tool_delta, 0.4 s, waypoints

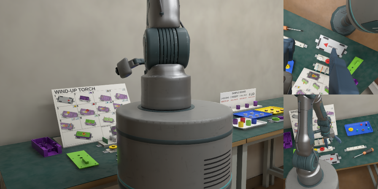R 50 211 1164, 1 100 0, -78 1 -63, 90. Base. Camera 1245, 0 15 99, 100 2 0

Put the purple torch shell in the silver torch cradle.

R383607516499499501500
